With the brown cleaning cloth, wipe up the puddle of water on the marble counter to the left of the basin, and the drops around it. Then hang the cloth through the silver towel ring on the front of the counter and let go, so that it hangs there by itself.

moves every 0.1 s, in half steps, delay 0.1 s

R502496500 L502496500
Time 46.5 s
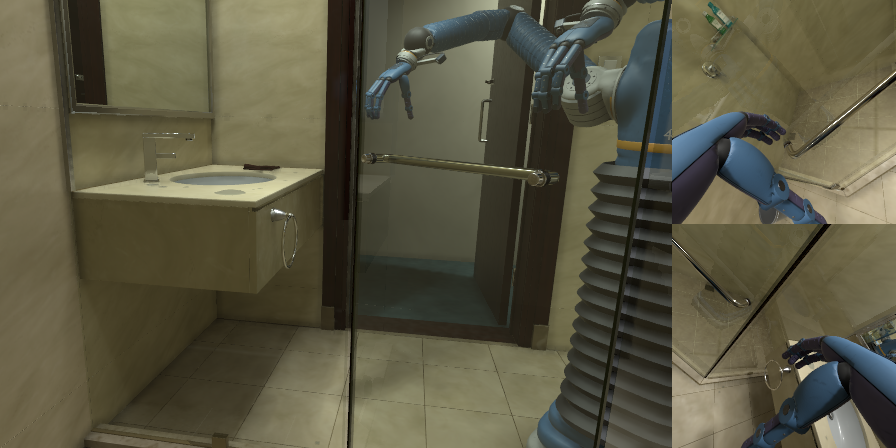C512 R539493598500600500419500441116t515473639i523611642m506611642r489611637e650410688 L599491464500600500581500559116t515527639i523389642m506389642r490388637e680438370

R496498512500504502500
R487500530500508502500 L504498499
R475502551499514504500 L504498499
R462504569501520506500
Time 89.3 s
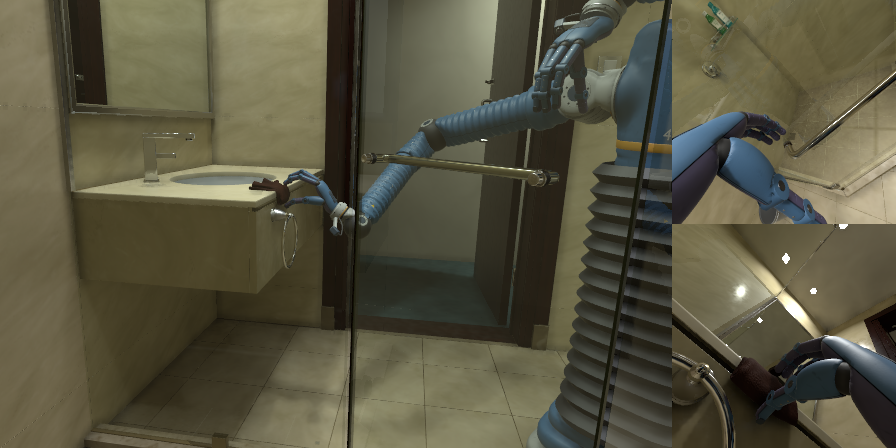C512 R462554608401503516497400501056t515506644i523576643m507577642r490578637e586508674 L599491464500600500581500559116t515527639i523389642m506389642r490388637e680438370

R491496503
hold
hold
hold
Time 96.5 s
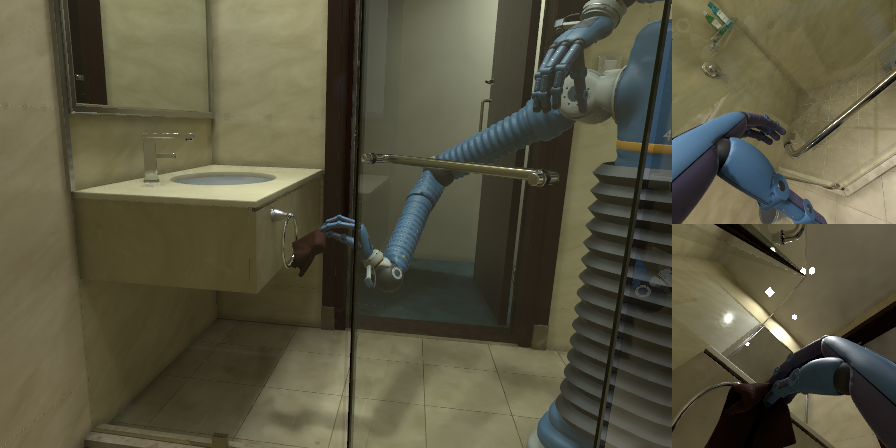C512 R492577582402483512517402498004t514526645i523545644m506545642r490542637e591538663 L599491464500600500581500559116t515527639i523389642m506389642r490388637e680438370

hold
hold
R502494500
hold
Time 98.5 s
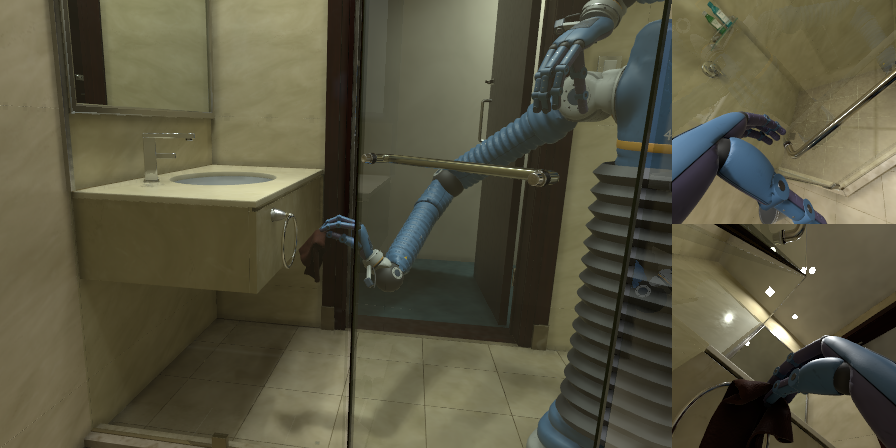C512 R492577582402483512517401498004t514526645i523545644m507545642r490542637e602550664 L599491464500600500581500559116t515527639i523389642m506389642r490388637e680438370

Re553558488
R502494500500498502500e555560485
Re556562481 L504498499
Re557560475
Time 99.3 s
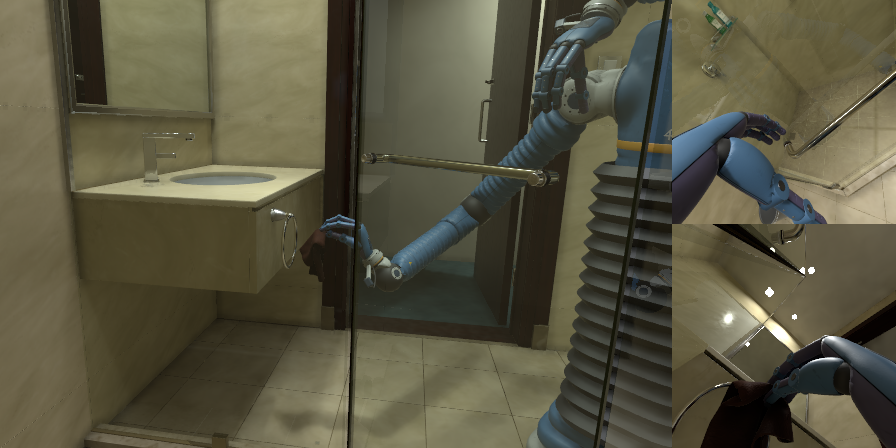C512 R492577582402482512517402498004t514526645i523545644m507545642r490542637e624571657 L599491464500600500581500559116t515527639i523389642m506389642r490388637e680438370

Re553556452
Re552556446
Re550554443
Re547550439
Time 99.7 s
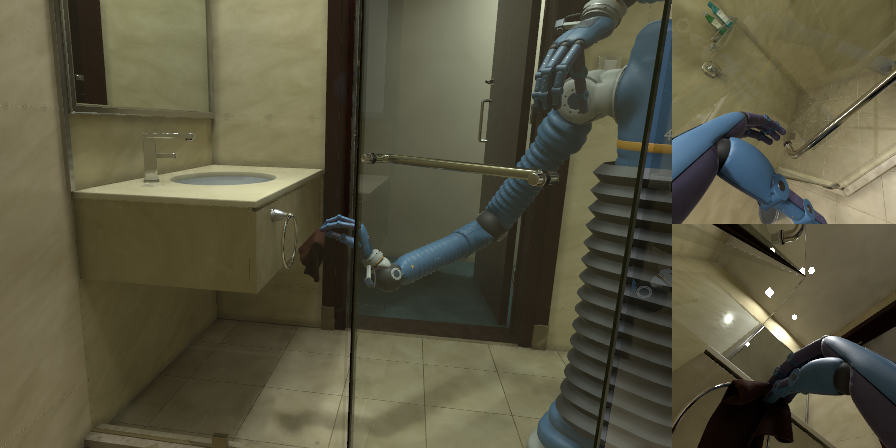C512 R492577582402483511517402498004t514526645i523545644m507545642r490542637e636583648 L599491464500600500581500559116t515527639i523389642m506389642r490388637e680438370

Re538542443
hold
hold
hold
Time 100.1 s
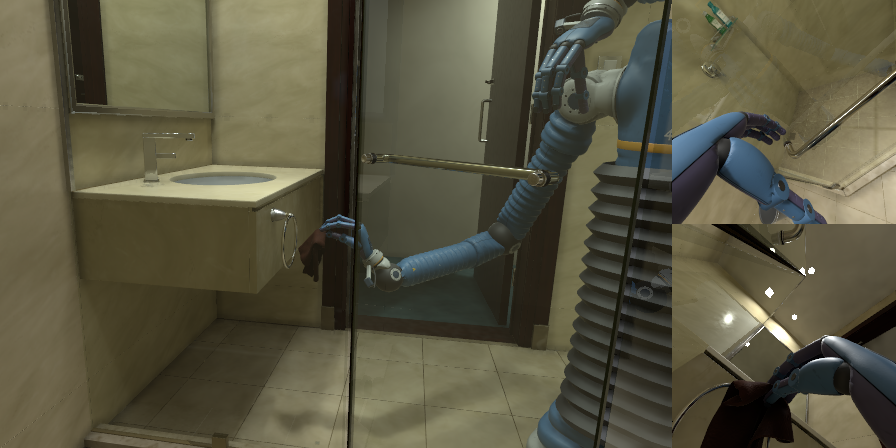C512 R492577582402482511518402498004t514526645i523545644m507545642r490542637e644591638 L599491464500600500581500559116t515527639i523389642m506389642r490388637e680438370

hold
hold
hold
hold
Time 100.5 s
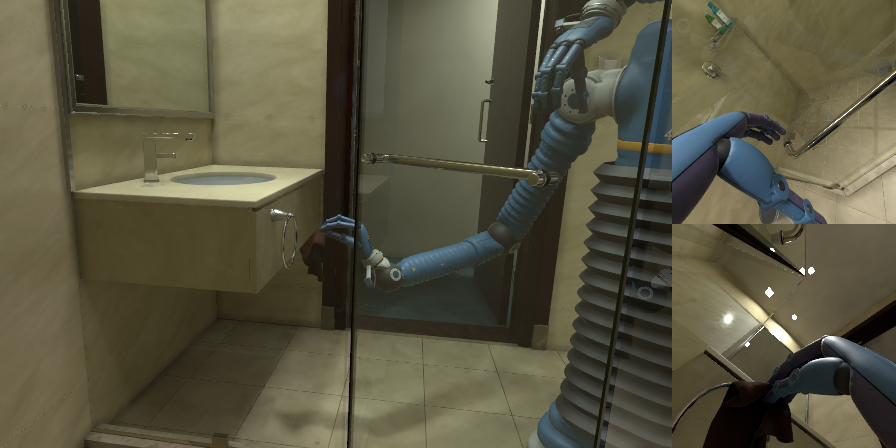C512 R492577582402482511518402498004t514526645i523545644m507545642r490542637e644591638 L599491464500600500581500559116t515527639i523389642m506389642r490388637e680438370

hold
hold
hold
hold
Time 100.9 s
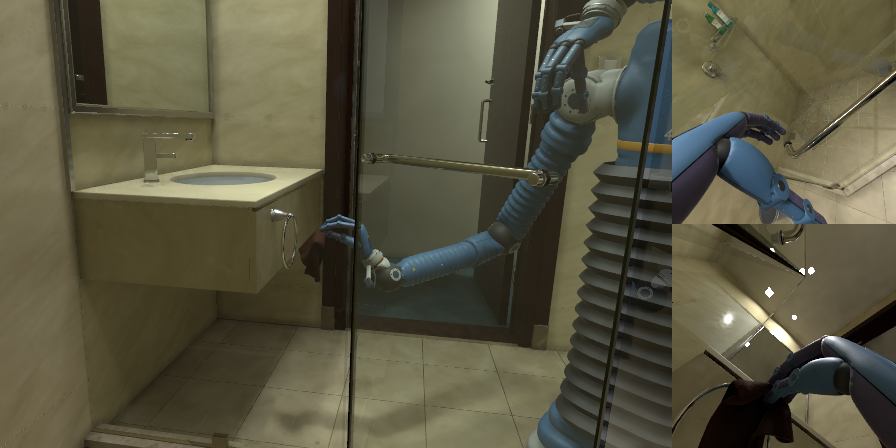C512 R492577582402482511518402498004t514526645i523545644m507545642r490542637e644591638 L599491464500600500581500559116t515527639i523389642m506389642r490388637e680438370

hold
hold
hold
hold
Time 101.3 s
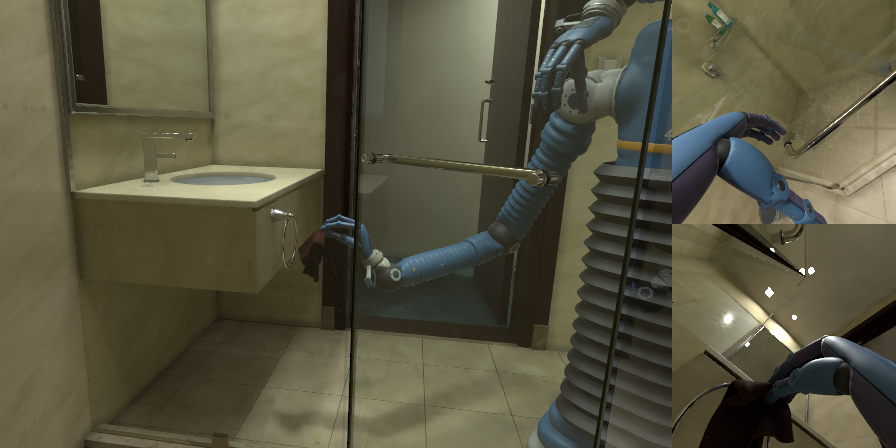C512 R492577582402482511518402498004t514526645i523545644m507545642r490542637e644591638 L599491464500600500581500559116t515527639i523389642m506389642r490388637e680438370

hold
hold
hold
hold
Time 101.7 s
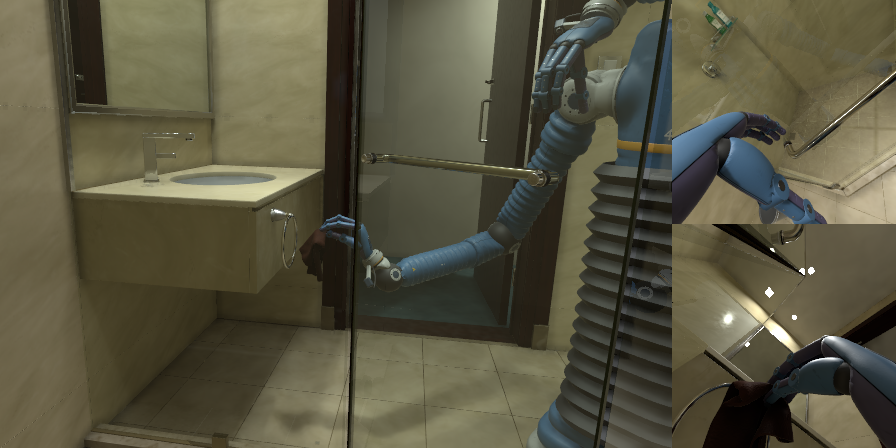C512 R492577582402482511518402498004t514526645i523545644m507545642r490542637e644591638 L599491464500600500581500559116t515527639i523389642m506389642r490388637e680438370

hold
hold
hold
hold
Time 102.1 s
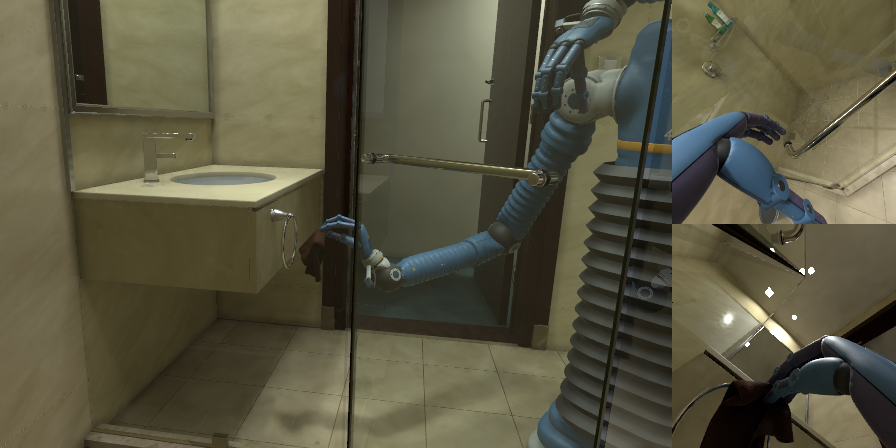C512 R492577582402482511518402498004t514526645i523545644m507545642r490542637e644591638 L599491464500600500581500559116t515527639i523389642m506389642r490388637e680438370

hold
hold
hold
hold
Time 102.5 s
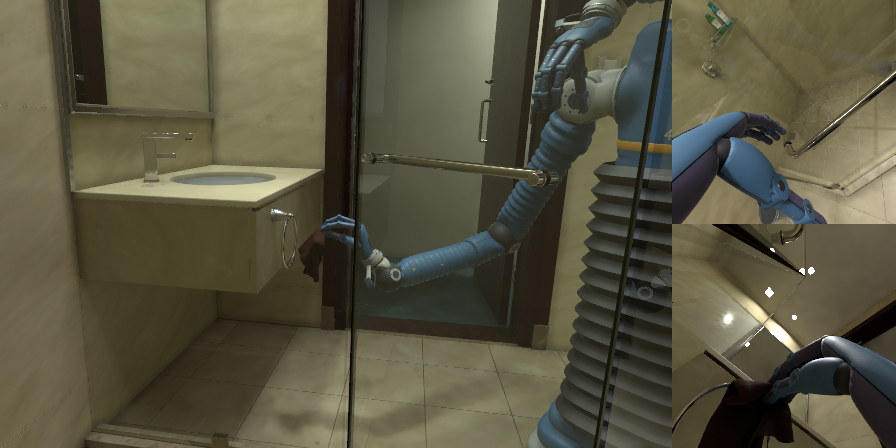C512 R492577582402482511518402498004t514526645i523545644m507545642r490542637e644591638 L599491464500600500581500559116t515527639i523389642m506389642r490388637e680438370

hold
hold
hold
hold
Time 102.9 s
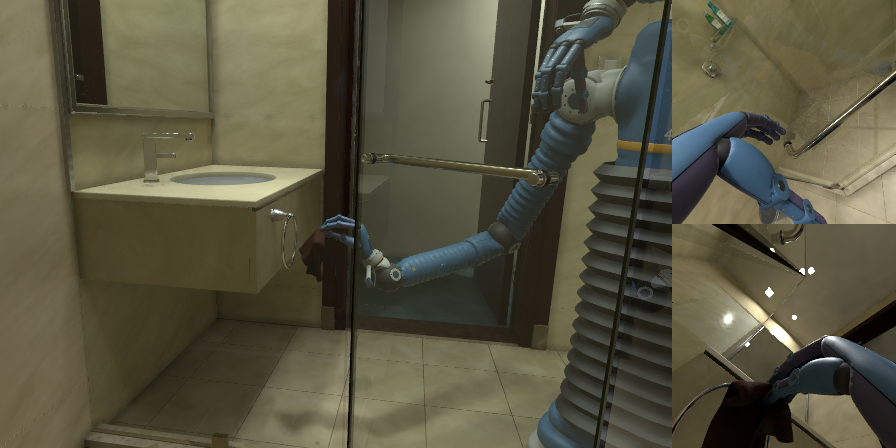C512 R492577582402482511518402498004t514526645i523545644m507545642r490542637e644591638 L599491464500600500581500559116t515527639i523389642m506389642r490388637e680438370

hold
hold
hold
hold
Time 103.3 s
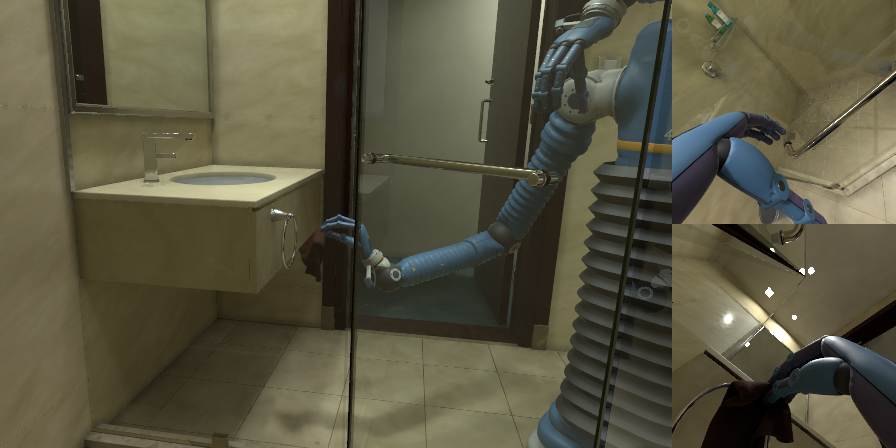C512 R492577582402482511518402498004t514526645i523545644m507545642r490542637e644591638 L599491464500600500581500559116t515527639i523389642m506389642r490388637e680438370

hold
hold
hold
hold
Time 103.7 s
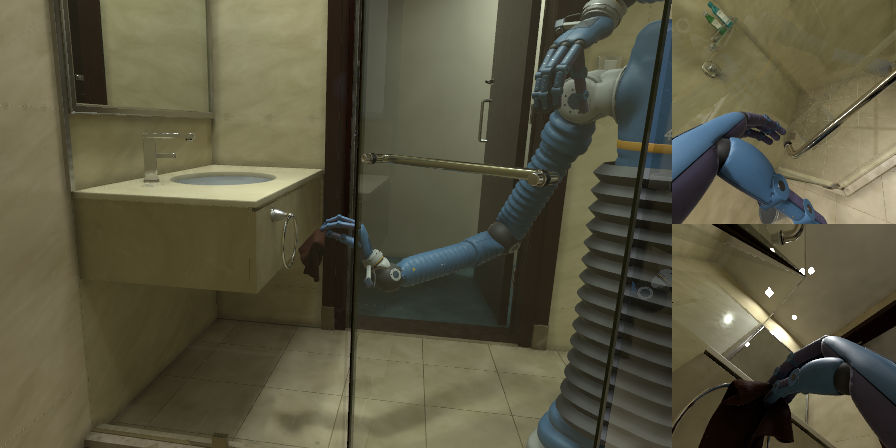C512 R492577582402482511518402498004t514526645i523545644m507545642r490542637e644591638 L599491464500600500581500559116t515527639i523389642m506389642r490388637e680438370

hold
hold
hold
hold
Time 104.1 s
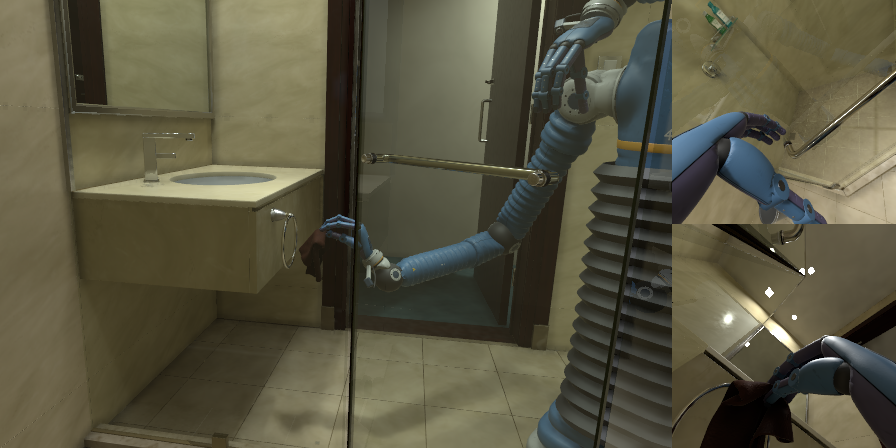C512 R492577582402482511518402498004t514526645i523545644m507545642r490542637e644591638 L599491464500600500581500559116t515527639i523389642m506389642r490388637e680438370

hold
hold
hold
hold
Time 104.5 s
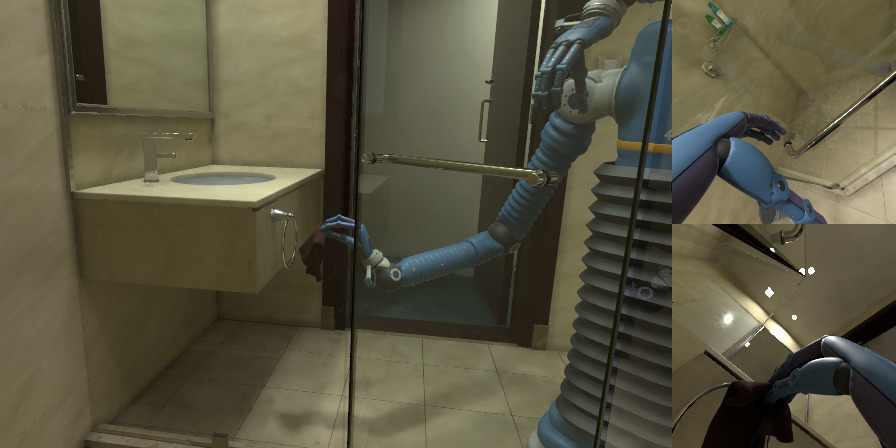C512 R492577582402482511518402498004t514526645i523545644m507545642r490542637e644591638 L599491464500600500581500559116t515527639i523389642m506389642r490388637e680438370

hold
hold
hold
hold
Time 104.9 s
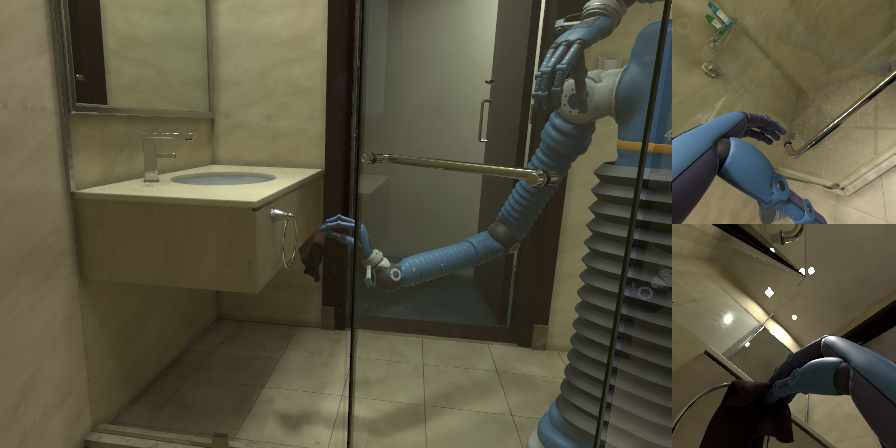C512 R492577582402482511518402498004t514526645i523545644m507545642r490542637e644591638 L599491464500600500581500559116t515527639i523389642m506389642r490388637e680438370

hold
hold
hold
hold
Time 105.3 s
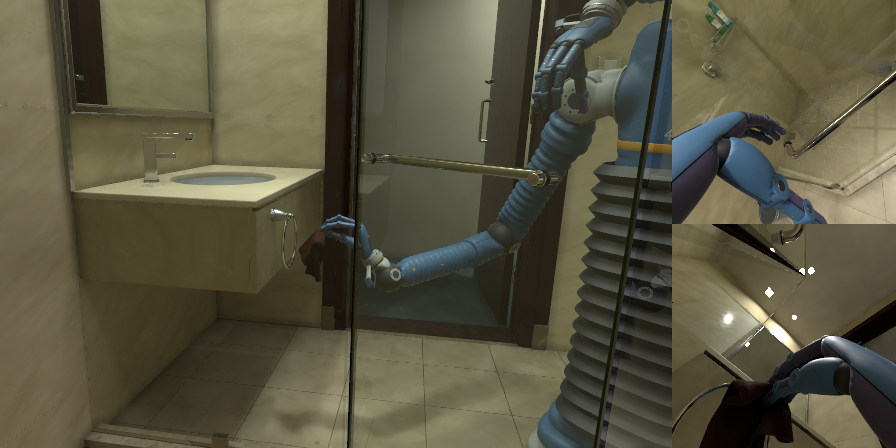C512 R492577582402482511518402498004t514526645i523545644m507545642r490542637e644591638 L599491464500600500581500559116t515527639i523389642m506389642r490388637e680438370

hold
hold
hold
hold
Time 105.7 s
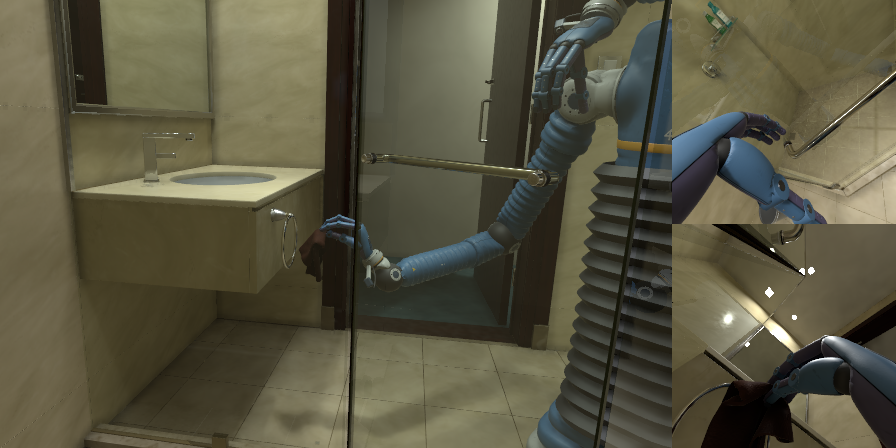C512 R492577582402482511518402498004t514526645i523545644m507545642r490542637e644591638 L599491464500600500581500559116t515527639i523389642m506389642r490388637e680438370

hold
hold
hold
hold
